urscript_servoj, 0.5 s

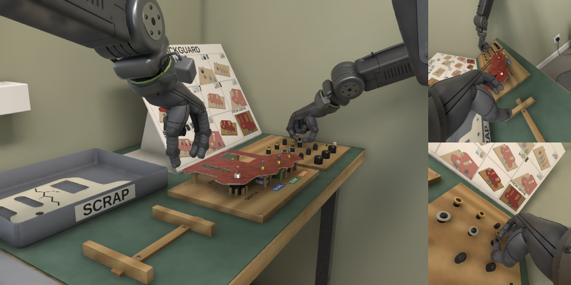R joints 61 57 -88 89 41 -35 50, 583 -297 9, 7 1 -100, 99 11 7, 4, tips 15 26 91, 15 49 92, 6 36 58, -8 34 52, -18 33 47. L joints 82 73 -104 129 83 -39 -14, 384 177 108, 0 0 -100, -38 92 0, 40, tips 13 -13 104, 20 -66 105, 6 -65 105, -8 -34 56, -18 -33 50. Torso joints 792. Base. Camera -68 461 273, 78 -57 -26, -59 -81 1
servoj([1.0663, 0.9903, -1.5369, 1.5477, 0.7121, -0.6069, 0.8802]) # right
rq_move(242) # right
set_thumb([0.015, 0.026, 0.091]) # right
set_index([0.015, 0.049, 0.092]) # right
set_middle([0.006, 0.036, 0.058]) # right
set_ring([-0.008, 0.034, 0.052]) # right
set_little([-0.018, 0.033, 0.047]) # right
servoj([1.4376, 1.2714, -1.8131, 2.2506, 1.4559, -0.6788, -0.2485]) # left
rq_move(129) # left
set_thumb([0.013, -0.013, 0.104]) # left
set_index([0.020, -0.066, 0.105]) # left
set_middle([0.006, -0.065, 0.105]) # left
set_ring([-0.008, -0.034, 0.056]) # left
set_little([-0.018, -0.033, 0.050]) # left
set_torso([0.792])
set_base([0.000, 0.000, 0.0000])

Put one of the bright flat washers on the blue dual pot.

servoj([1.1174, 1.0308, -1.5227, 1.6327, 0.7638, -0.6755, 0.8496]) # right
rq_move(255) # right
set_thumb([0.015, 0.029, 0.090]) # right
set_index([0.016, 0.046, 0.090]) # right
set_middle([0.006, 0.036, 0.057]) # right
set_ring([-0.008, 0.034, 0.051]) # right
set_little([-0.018, 0.034, 0.046]) # right
rq_move(130) # left
set_index([0.020, -0.065, 0.105]) # left
set_middle([0.005, -0.066, 0.105]) # left
set_ring([-0.009, -0.034, 0.056]) # left
set_little([-0.017, -0.033, 0.050]) # left
set_base([0.000, 0.000, 0.0001])
